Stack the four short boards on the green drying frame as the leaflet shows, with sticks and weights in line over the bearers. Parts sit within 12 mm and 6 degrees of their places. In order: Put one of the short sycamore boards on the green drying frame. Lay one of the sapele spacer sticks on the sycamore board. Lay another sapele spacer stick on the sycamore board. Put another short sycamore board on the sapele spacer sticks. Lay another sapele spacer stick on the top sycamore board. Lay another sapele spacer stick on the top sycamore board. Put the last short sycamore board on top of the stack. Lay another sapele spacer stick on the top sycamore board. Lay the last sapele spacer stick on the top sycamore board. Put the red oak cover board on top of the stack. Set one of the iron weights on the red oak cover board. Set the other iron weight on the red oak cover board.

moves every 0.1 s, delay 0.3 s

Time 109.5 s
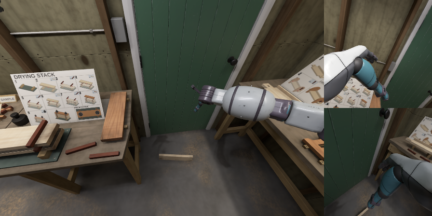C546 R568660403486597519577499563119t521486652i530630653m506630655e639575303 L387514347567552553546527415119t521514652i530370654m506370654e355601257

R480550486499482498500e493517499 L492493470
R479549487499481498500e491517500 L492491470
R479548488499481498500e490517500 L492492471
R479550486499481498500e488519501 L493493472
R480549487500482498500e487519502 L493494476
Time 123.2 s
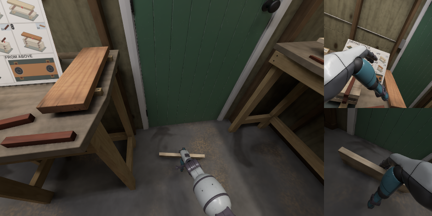C546 R538755345490599503505497600119t521486652i530630653m506630655e577651221 L382498290567553552545526415119t521514652i530370654m506370654e341585199

R500503503
R501506507
R501507508
R500506506
R500504502
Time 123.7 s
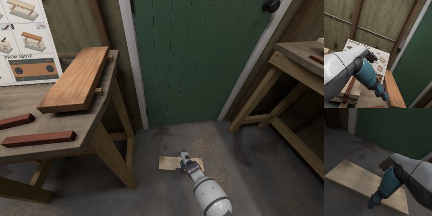C546 R538756344490599503505497600119t521486652i530630653m506630655e577651221 L382498290567553552545526415119t521514652i530370654m506370654e341585199

hold
hold
hold
hold
hold
hold
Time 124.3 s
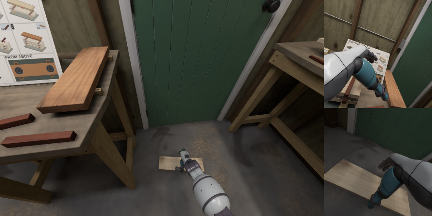C546 R538758346490599503505497600119t521486652i530630653m506630655e576651223 L382498290567553552545526415119t521514652i530370654m506370654e341585199

hold
R502509501
R503518502499500499500
R502523502
R501523502
R501522501
R500518500
R500513499
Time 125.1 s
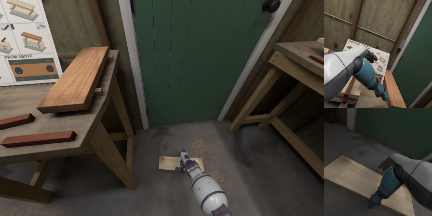C546 R539767347490600502505498600119t521486652i530630653m506630655e573651228 L382498290567553552545526415119t521514652i530370654m506370654e341585199

R500508500
R500504500
hold
hold
Rt500506501i500496501m500498500
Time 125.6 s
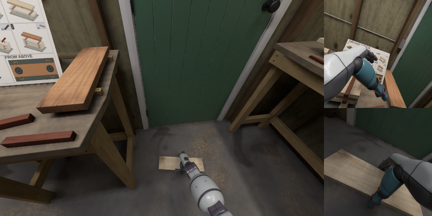C546 R539773347490600502505498600119t521486652i530630653m506630655e569651232 L382498290567553552545526415119t521514652i530370654m506370654e341585199

Rt500510501i500492501m500495500
Rt500512501i500490501m500492500
Rt500501501i500490500m500490500
Ri500501500m500489500
Rt500502500i500499500m500501500
Rt501518502i500493501m500499500
Rt501531502i500482502m500494500
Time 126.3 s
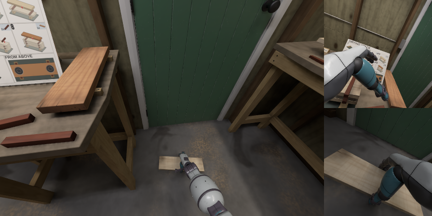C546 R539773347490600502505498600109t521491653i530620654m506621654e569651232 L382498290567553552545526415119t521514652i530370654m506370654e341585199

Rt501538501i499476502m500488500
hold
Ri499475501m500487500
hold
hold
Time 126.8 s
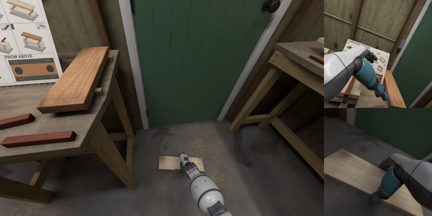C546 R539773347490600502505498600104t521496653i530620654m505621654e569651232 L382498290567553552545526415119t521514652i530370654m506370654e341585199

R500497500
R500494500
R500490501e511499497
R500486501e513498495
R501482501e512499492
R500477500e511499489
R500475501e512499489
R500477500e511499491
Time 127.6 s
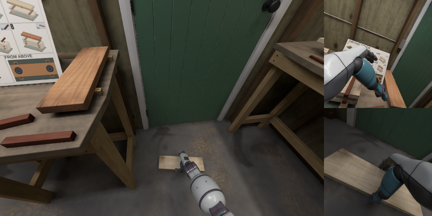C546 R539769347491600502505498600104t522496653i530620654m505621654e573651229 L382498290567553552545526415119t521514652i530370654m506370654e341585199

R500483500e508499494
R500487500e505499496
Re503500498
R500497500
hold
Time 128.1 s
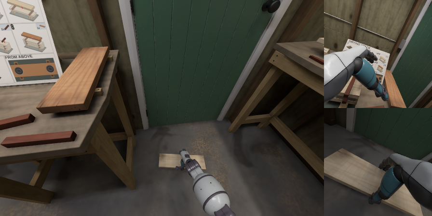C546 R539759347491600502505498600104t522496653i530620654m505621654e578651225 L382498290567553552545526415119t521514652i530370654m506370654e341585199

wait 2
R500498500
R500495501t500535500i500475502m501488500e499498500 L500498499501500500500
R500491501e497495499 L500494499
R500487501e495490498 L500489498e500489497
R500484501e495486498 L500485498e500484496
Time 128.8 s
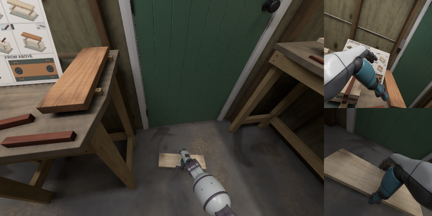C546 R539758347490600502505498600104t521496653i530620654m505621654e578650225 L382498290567553552545526415119t521514652i530370654m506370654e341585199

R500480501e494482499 L500482499e500481496
R500476501e495479498 L500479499e500478496
R500473501e496478497 L500476499e499474496
R500472501e497478497 L500474499e498473496
R500474500e497478497 L500476499e499475497
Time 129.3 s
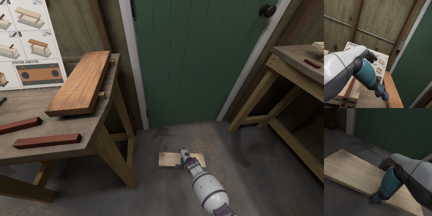C546 R539758350490599502505498600104t521496653i530620655m506621654e575650226 L382498292567552552545527415119t521514652i530370654m506370654e341584200

R500477500e497478498 L500479499e500478497
R500479500e497479499 L500480500e501480497
R500478500e497479499 L500479500e500479497
R500477500t502535501e498479498 L500478500e500478497
R500476501501499500500e498479498 L500478500e500478497
